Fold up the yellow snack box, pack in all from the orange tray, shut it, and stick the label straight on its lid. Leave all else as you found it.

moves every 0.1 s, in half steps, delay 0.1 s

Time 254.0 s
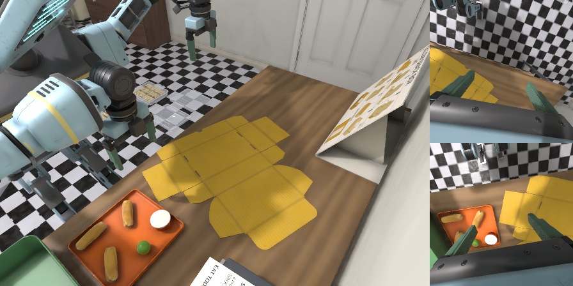C543 R441623377500600500556500583110e388578322 L484604482501600500556500583110e433563539

hold
E490499
E465496
E432492
E404489
E391488
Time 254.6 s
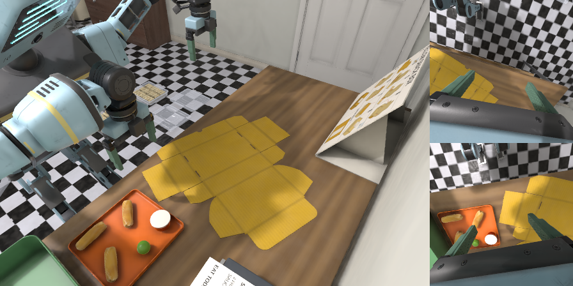C543 R441623377500600500556500583110e388578322 L484604482501600500556500583110e433563539

E397488
E421491
hold
hold
hold
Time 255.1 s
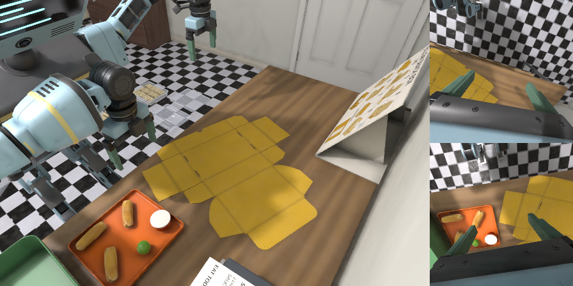C543 R441623377500600500556500583110e388578322 L484604482501600500556500583110e433563539

hold
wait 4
B500502499
B500505497
B500508496
B499511495
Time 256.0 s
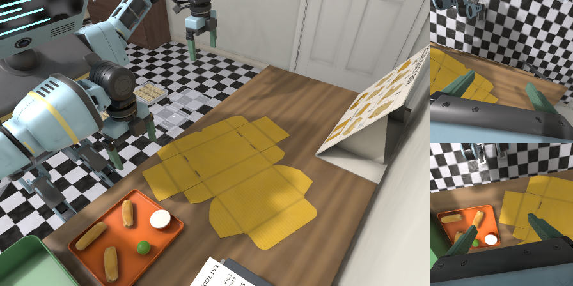C543 R441623378500600500557500582110e388578323 L485604482501600500556499583110e435563540

B499513494
B499516492
B499518490
B499521489
B499523488
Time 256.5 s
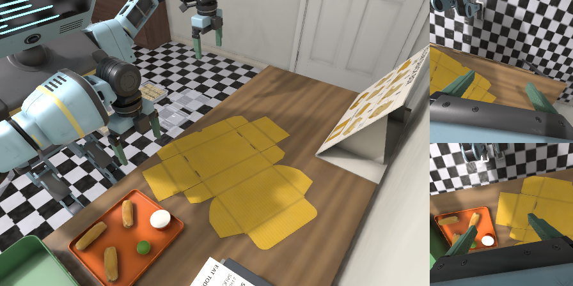C543 R443623381500600500559500581110e389578328 L490604484501600500558500581110e441563543

B499525487
B499527486
B499530485
B499531485
B499533484
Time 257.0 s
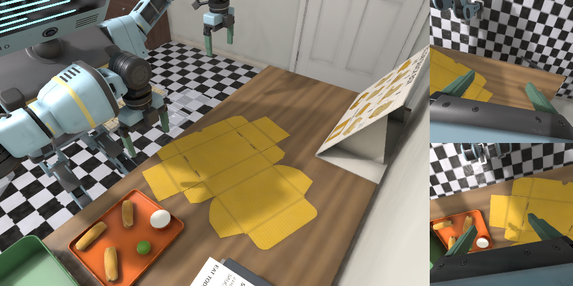C543 R448623388500600500563500578110e391578338 L500603489501600500563499578110e455563550

B499534483
B499535481
B499536481
B499538481
B499538481
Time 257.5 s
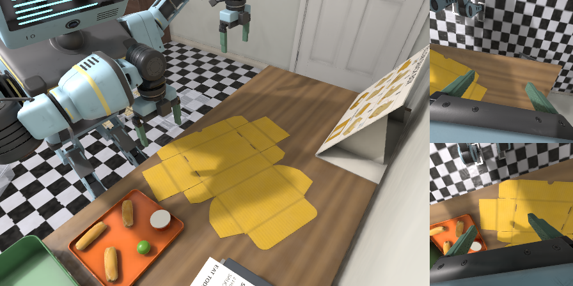C543 R456623398500600500569500573110e396578354 L515604495501600500568499573110e477563560

B499539480
B499539480
B498539480
B498538481
B499538481
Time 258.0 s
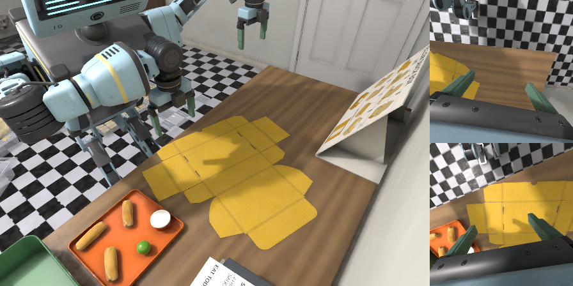C543 R465623407500600500573500568110e400578365 L530604499501600500573500568110e494563566

B499538481
B499537481
B499536481
B499535482
B499534483
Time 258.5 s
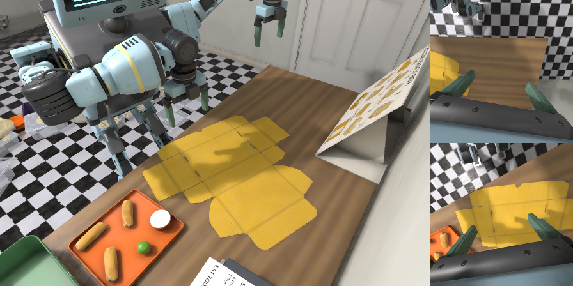C543 R474623415500600500578500562110e407578378 L546604502501600500578500562110e515563571

B499533483
B499531484
B499529485
B499526487
B499524488
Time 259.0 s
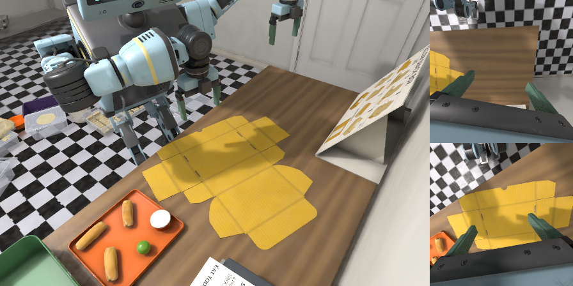C543 R482623422500600500582500557110e413578389 L560604504501600500582500557110e533563575

B499523488
B499521489
B499518491
B499515493
B499512494
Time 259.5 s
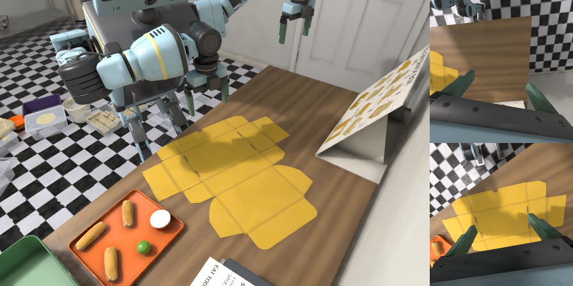C543 R488623426500600500585500553110e418578397 L570604505501600499584500554110e547563577

B500509495
B500507496
B500504498
hold
hold
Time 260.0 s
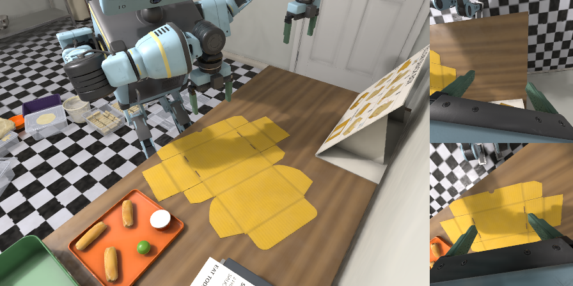C543 R490623427500600500585500552110e419578399 L573604505501600499585500552110e550563578

hold
hold
hold
hold
L502502501
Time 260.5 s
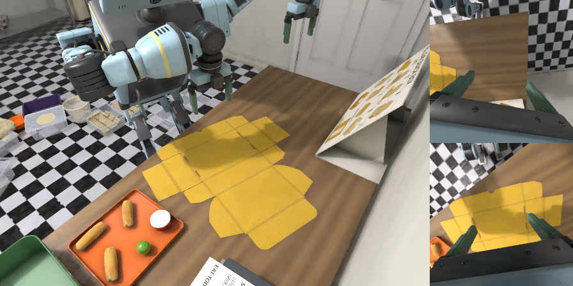C543 R490623427500600500585500552110e419578399 L572604505501600499585500552110e550563578

L504504500497498501500
L507506499494496503500
L507506499492494503500
L510510498489494503500
L511512497487494504500e511542513
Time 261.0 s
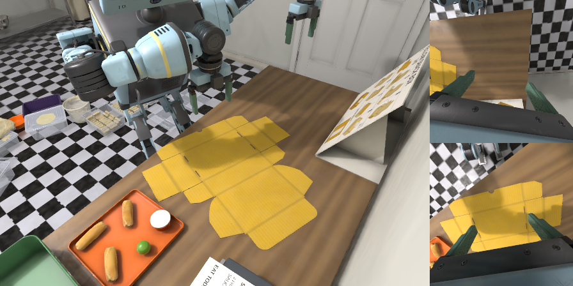C543 R490623427500600500585500552110e419578399 L574605505499600494583504555110e551566579

L513516493487494504500e513544509
L513518489486492506500e512542506
L511518483485492508500e516552504
L512520477483494507500e519558499
L511520470483496507500e520556492
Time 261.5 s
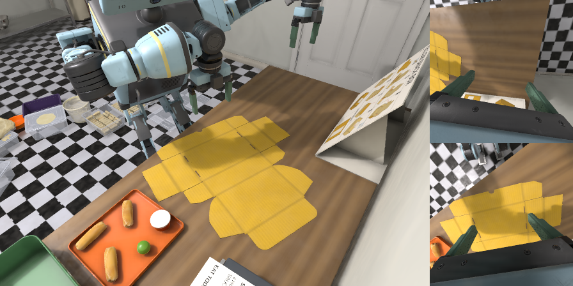C543 R490623427500600500585500552110e419578399 L577610502494598480579517559110e554579581

L507520461483498507500e522554484
L503518452483498507500e524554476
L498514443483500507500e526550468
L496510435484502505500
L490504427484502505500e529544449
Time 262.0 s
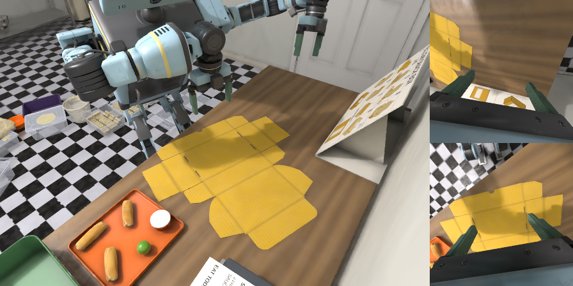C543 R490623427500600500585500552110e419578399 L578614489488592464576532556110e561594576

Re499498502 L484498422485504503500e525534443
L480492417487506500500e525520439
L475488415489508499500e524516427
L469488412494508499500e522512423
L462492413501506498500e519498415
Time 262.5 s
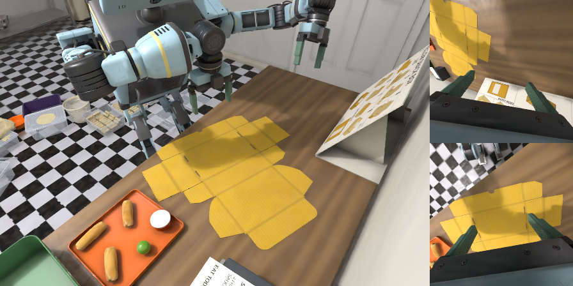C543 R490623427500600500585500552110e419578399 L573613466484587454579539548110e568603559

L455494413505504494500e515490406
L453494417509504491500e509486405
L451492425511502488500e503476411
L454490433510500485500e498468418
L457486439509500482500e492466419
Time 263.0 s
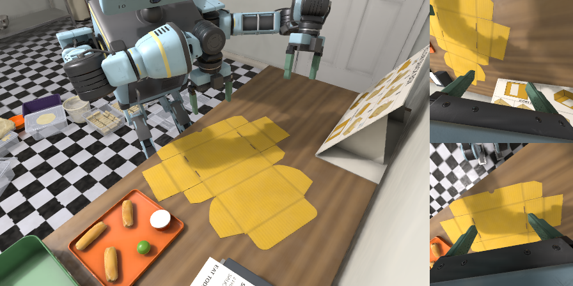C543 R490623427500600500585500552110e419578399 L561611443489592462583529547110e571599534

L460482447510498480500e488460424
L463482454508498480500e486458436
L468480461506498480500e483462446
L472482467503498481500e482464452
L476486472502498483500e484470465
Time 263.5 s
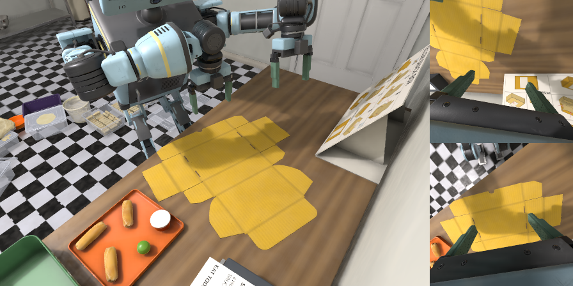C543 R490622427500600500585500552110e419578399 L551606430507595469586510551110e568589514

L482486479502496488500e485470472
L487488486501498489500
L491492491
L496496495500500496500
L499498497
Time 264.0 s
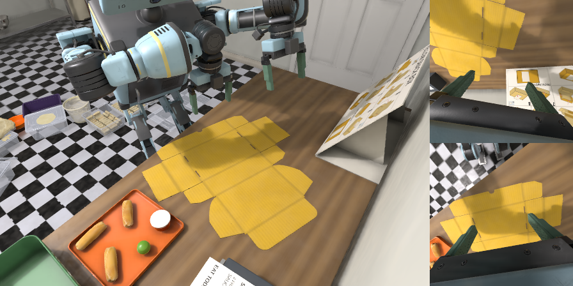C543 R490623427500600500585500552110e419578399 L547603426518594471585500552110e564582507

L498500499500500500500
hold
hold
R485514459500500500482 L502528492505500503482
R470530415500500500463 L506556485511500508463
R465538398 L507566479513500509500
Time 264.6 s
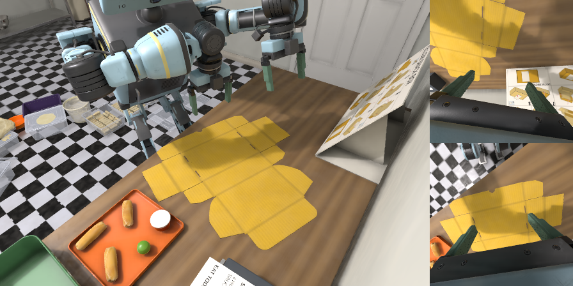C543 R489624424500600500585500552106e417579398 L547605425517594472585500552109e564583506

R466536401500500500463 L506564480514500507461
R465534403 L507564483512500506500e493518478
R465534403500500500474 L507562483511500508471
R465534403 L505562482511498508500
R465536403499500502478 L505564482512500506477
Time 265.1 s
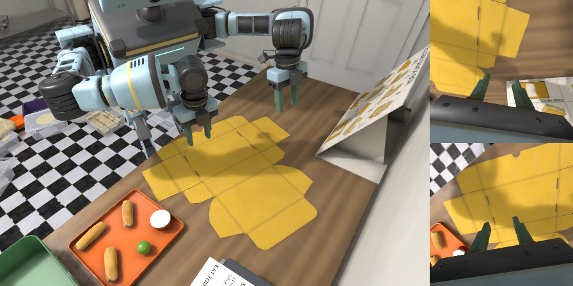C543 R480633396500600500585499552041e403586391 L548623420509598484585500553042e562590500

R467534404 L507564483512500506500
R467534404498498499477 L507564483513500509477
R465534403 L506562480513500509500
R467532408 L505558482511500506500
R479518444 L503536490505500503500
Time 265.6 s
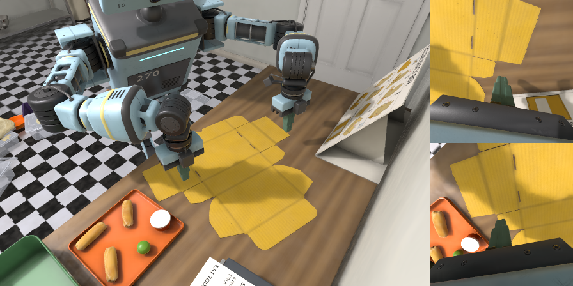C543 R470643369500600500585500553000e395593388 L550641414501600497585500553000e558598491

R495506484
hold
L500498500500500500500
R500500500
L500500500
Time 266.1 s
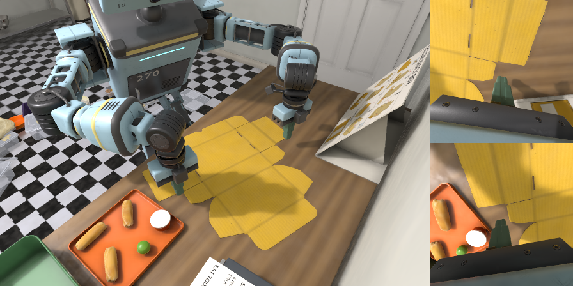C543 R468646362500600500585500553000e395594388 L551645413500600500585500553000e557600489

R500502500 L500504500
R503520499 L501522498
R503540499 L501540498e502512501
R503544499e503516499 L501544498
R500538500 L500538500
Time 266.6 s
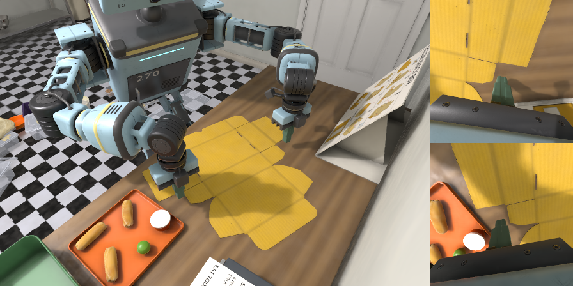C543 R468650362500600500585500553000e395597388 L551650413500600500585500553000e557602489

R500528500 L500530500
R499528502 L499528502
R500514500 L500514500
R500510500 L500512500
hold
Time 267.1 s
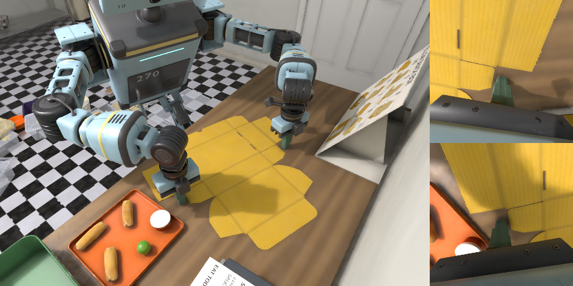C543 R468656362501600500585500553000e395599388 L551656413500600499585500553000e557604489

hold
R510506507 L491508495
R519504512 L484504492
R517504511 L482502491
R509500505 L492500494
R505488503 L496486495
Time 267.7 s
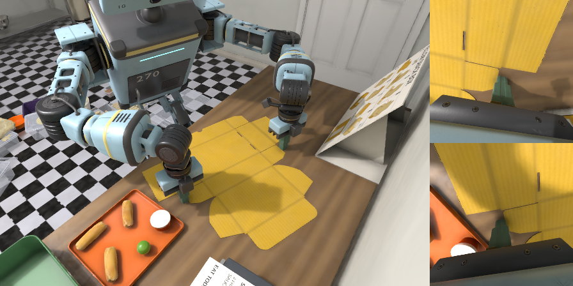C543 R470656363500600500585500553000e397599388 L549656412500600500585500553000e556604488

R507472504 L496472495
R510462507 L489462494
R511468508 L489468494
R500506500 L500506500499500502500
R488542494 L512542506
